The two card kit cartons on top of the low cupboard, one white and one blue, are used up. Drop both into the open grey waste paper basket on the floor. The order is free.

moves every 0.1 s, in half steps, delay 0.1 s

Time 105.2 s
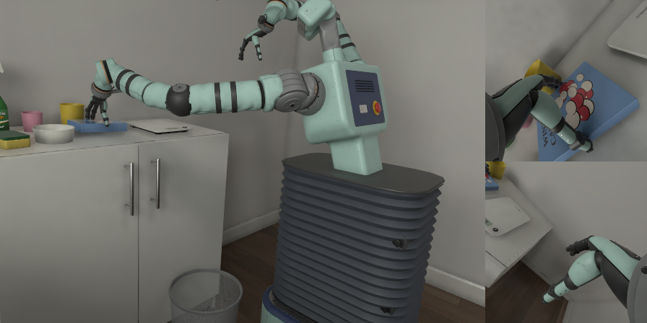C514 R506486603500600500426501568081t513490603i518589604m503590605e585443632 L380547553499600500573501432081t512513601i518409602m504406601e460519502

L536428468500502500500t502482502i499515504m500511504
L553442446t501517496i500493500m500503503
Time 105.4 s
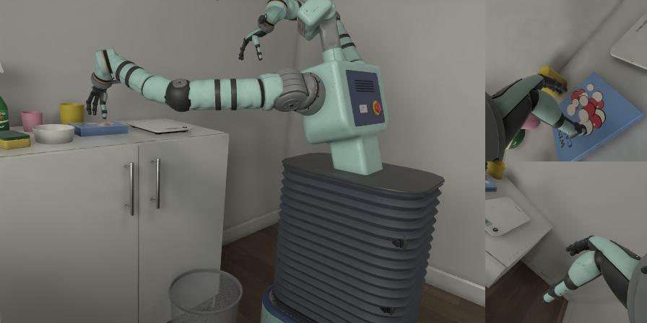C514 R506486604500600500426500568081t513490603i518589604m503590605e585443632 L382539551499600500573501432068t512498605i518421605m504413603e460516497

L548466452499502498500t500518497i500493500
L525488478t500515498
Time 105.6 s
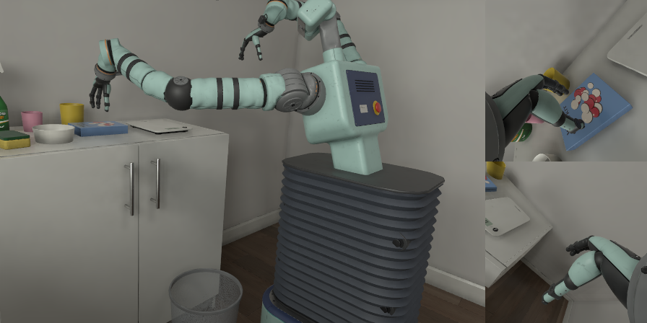C514 R506486603500600500426500568081t513490603i518589604m503590605e585443632 L388534545499600500573501431070t513501605i517420606m504417605e462515488

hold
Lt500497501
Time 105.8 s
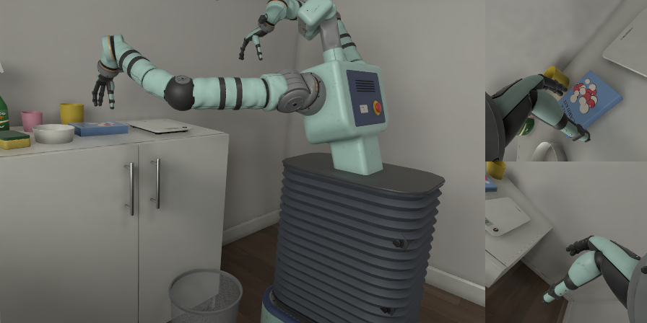C514 R506486603500600500426500568081t513490603i518589604m503590605e585444632 L389534543499600500572500431081t513511603i518416606m504416605e462515488

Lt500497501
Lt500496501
